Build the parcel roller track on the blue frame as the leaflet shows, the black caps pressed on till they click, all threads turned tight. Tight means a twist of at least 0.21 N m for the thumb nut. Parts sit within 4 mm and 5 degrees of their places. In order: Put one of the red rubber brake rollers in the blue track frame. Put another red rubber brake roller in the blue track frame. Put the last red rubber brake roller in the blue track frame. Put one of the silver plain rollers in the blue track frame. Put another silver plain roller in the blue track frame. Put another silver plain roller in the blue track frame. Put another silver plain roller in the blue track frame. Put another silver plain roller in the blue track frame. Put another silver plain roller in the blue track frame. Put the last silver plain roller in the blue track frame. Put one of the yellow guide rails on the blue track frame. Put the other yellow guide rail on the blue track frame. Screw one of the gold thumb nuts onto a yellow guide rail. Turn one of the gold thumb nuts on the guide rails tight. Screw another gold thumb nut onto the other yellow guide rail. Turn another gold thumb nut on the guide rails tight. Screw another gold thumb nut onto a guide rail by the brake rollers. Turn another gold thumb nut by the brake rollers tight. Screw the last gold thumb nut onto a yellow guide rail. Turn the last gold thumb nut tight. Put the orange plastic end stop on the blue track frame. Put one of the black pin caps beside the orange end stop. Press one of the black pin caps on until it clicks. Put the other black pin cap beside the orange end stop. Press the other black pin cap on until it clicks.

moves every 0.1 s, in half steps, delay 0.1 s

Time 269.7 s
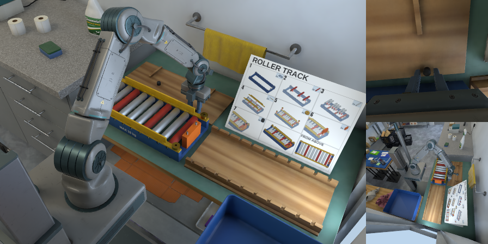C544 R515720493500600501583500444029e459605456

hold
hold
R500500500500500500471
hold
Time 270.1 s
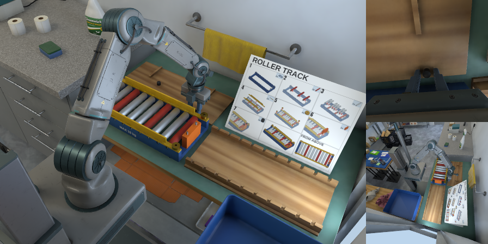C544 R515721494500600501582500443029e459605456

hold
hold
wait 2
R500488500
R500474500500504500500
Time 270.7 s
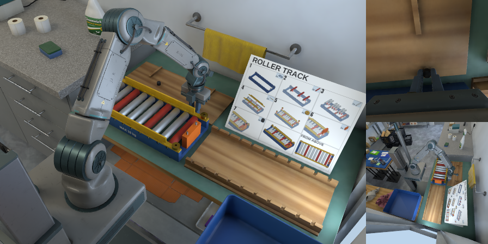C544 R515721494500600500582500443017e459605456

R500452497500510500500
R500434490500518500500
R500418477500524500500
R501414462500528500500
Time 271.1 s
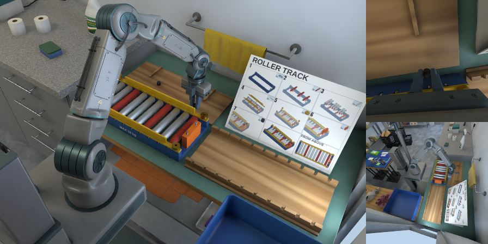C544 R515708491500600501575500434017e455598451

R499426440498530501500
R499446420498530501500
R499472407500530500500e480462455
R499492402500530500500
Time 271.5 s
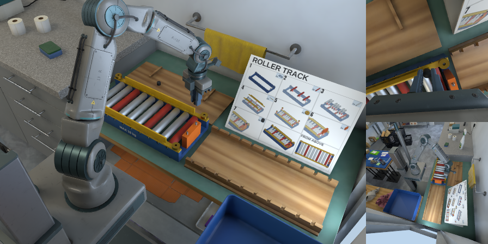C544 R515696476500600501559501419017e451589440

R498504410498528501500
R500510422498524501500
R499512447500516500500
R499514470499508498500
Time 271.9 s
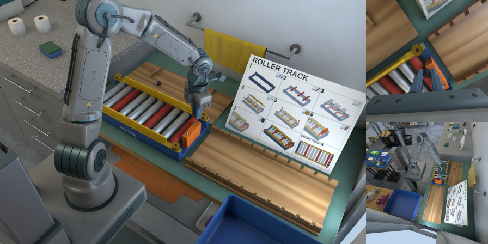C544 R515698460500600501544501410017e450585434

R500510487
hold
hold
hold
R500504503
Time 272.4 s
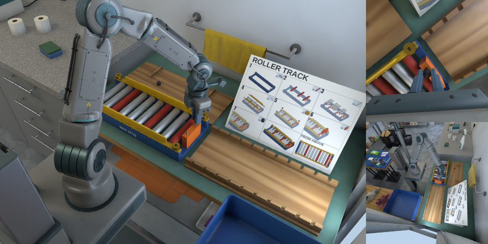C544 R515699458500600500543500410017e451585434

R500508503501500502500
R500512500
R500512500
R500514500
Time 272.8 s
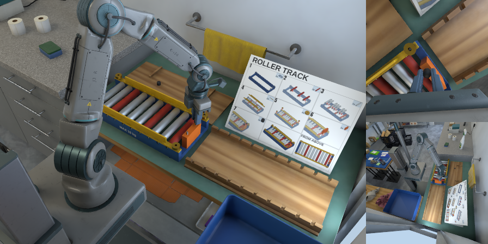C544 R515701459500600501543501410017e452586435

R500512500
hold
R500502500
hold
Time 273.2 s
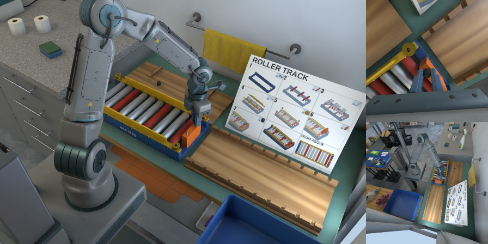C544 R515703459500600501543501410017e452587436

hold
R500502500500500500510
R500502500500500500507
hold
hold
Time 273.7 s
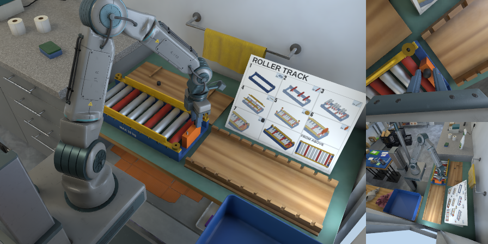C544 R515703459500600501543501410024e452587436

R500490500
R502476499
R502472499
R500480500
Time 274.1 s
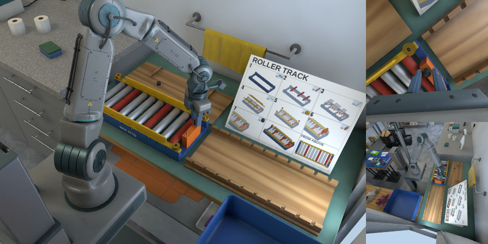C544 R515700459500600501543501410024e451585434

hold
hold
hold
R500500500500500500476
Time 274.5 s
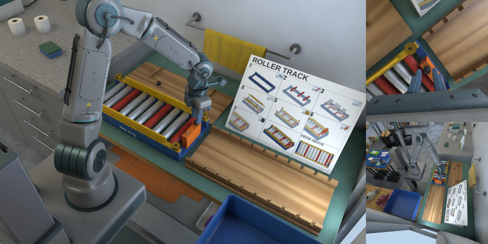C544 R515698459500600501543501410024e451585433

hold
hold
hold
R500502500
R500508500
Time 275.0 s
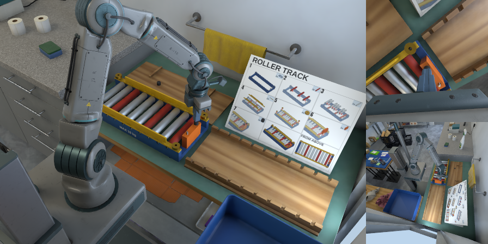C544 R515698459500600501543501410000e451585433

R500514500
R500518500
R500522500
R500530500
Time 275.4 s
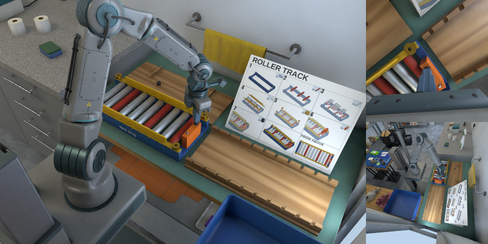C544 R515699459500600501543501410000e451586434

R500532500
hold
hold
R500522500
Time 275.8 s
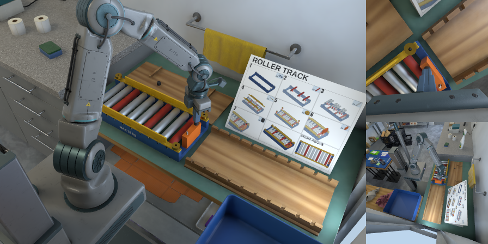C544 R515699459500600501543501410000e452586434

R500510500
R500498503
R496486511499500498528
R485480532
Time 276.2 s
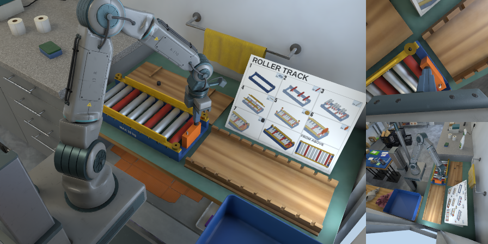C544 R515699460500600500543500410000e451585434

R472482555
R463490577
R457494592e471514535
R453496600e471520541
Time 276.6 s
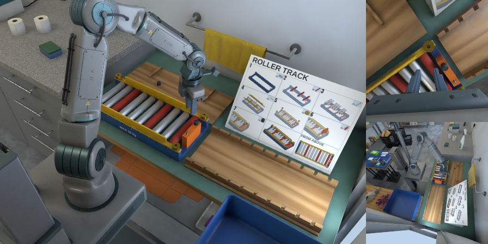C544 R509696472500600500543500410028e447586435

R453498600e474522541
R455498598e475524540
R452500598e476526541
R452500598e478528543
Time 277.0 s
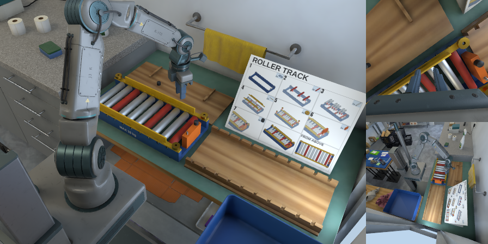C544 R498695492500600500543500410028e441590444

R455500598
R455502598
R452506598
R454510597
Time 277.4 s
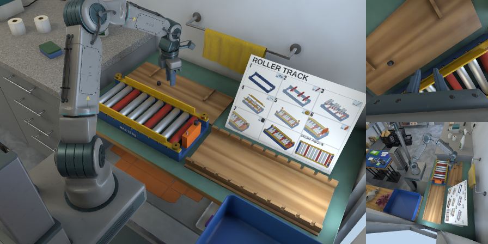C544 R487696515500600500543500410028e435599455

R455518596
R456530593
R459544585
R469560567
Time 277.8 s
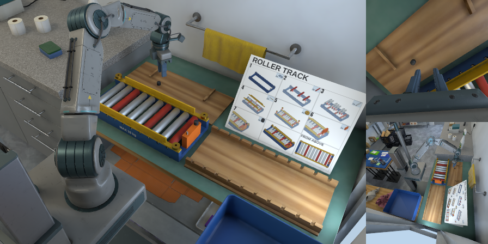C544 R477701534501600500543500410028e433610466

R480566546
R490556523e497540525
R496536508e495522514
R500518500
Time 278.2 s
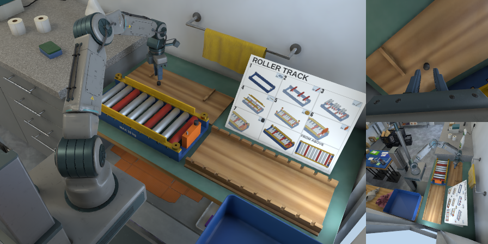C544 R474713541501600500543500410028e432619472

hold
hold
hold
R500506500
R501516502501502502500
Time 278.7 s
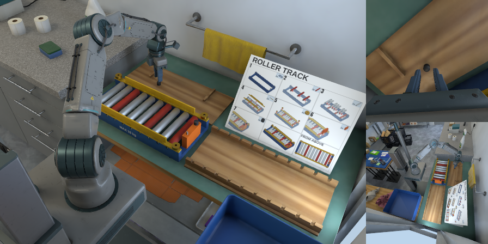C544 R474713541501600500543500410028e432619472

R500528500
R500534500
R500528500
R500518500
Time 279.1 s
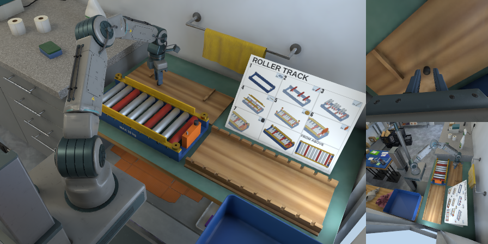C544 R474719541500600501543501410028e433622473

R500508500
hold
hold
R500500500500500500472
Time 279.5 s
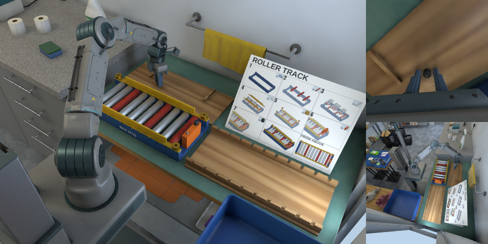C544 R474721541500600501543501410028e433623474

hold
hold
hold
hold
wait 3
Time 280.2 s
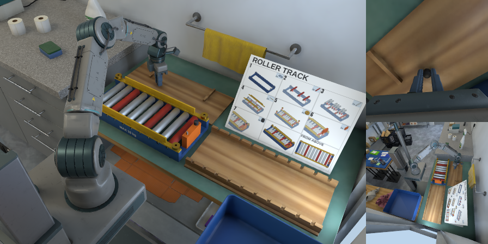C544 R474721541500600501543501410017e433623474

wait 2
R500488497
R500472497
R502448493
R506430485500502500500
R513420462500504500500
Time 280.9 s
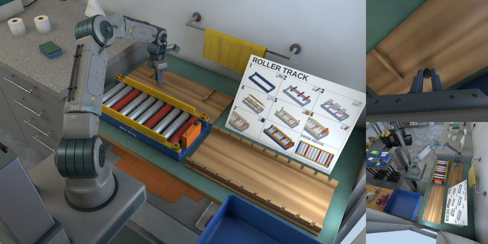C544 R475714540500600501543501410017e433617470

R520422441500506500500
R525436422
R528452409498504501500e494438446
R532470401497506500500
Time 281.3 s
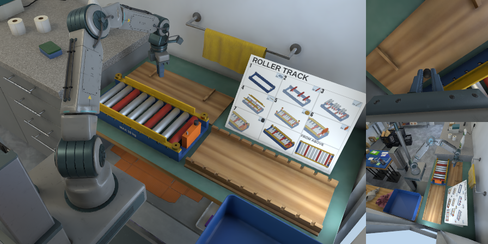C544 R479699527500600501540501408017e432603459

R533482399497506500500
R535492395499504498500
R535496395500504500500
R533498396500506500500
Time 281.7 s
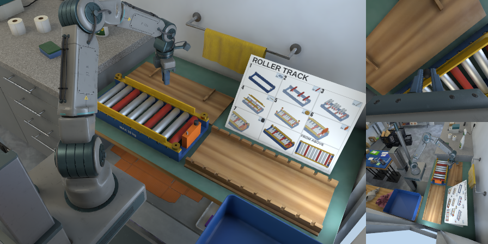C544 R486696508500600501536501407017e433595451

R534500397498506501500
R535500395498506501500
R533500396
R533500396499504498500
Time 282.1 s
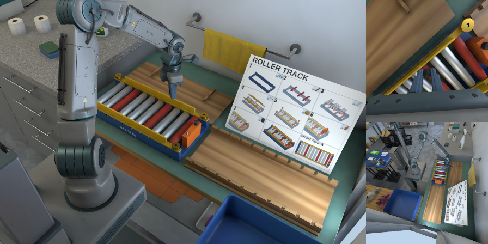C544 R493696487499600501533501405017e437587440

R533500396499506498500
R534502397500506500500e514482459
R534504397500506500500
R530506405
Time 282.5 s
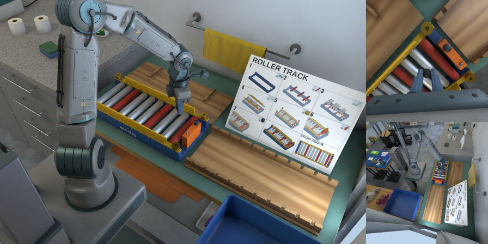C544 R501696462500600501529501404017e442582428

R526508416497504500500
R519510442
R511512466
R506508485
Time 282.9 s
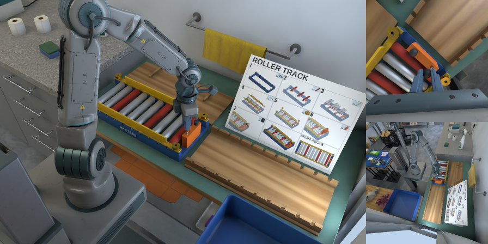C544 R506698447500600501526501404017e445580425

hold
hold
R498500501
hold
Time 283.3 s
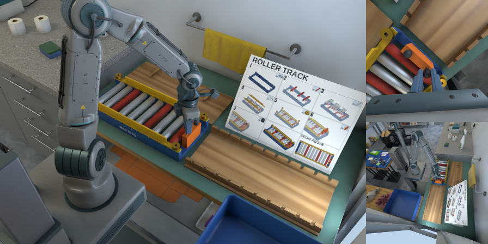C544 R506699446500600500527500404017e445581425

R500506500
R500510500
R500512500
R500512500
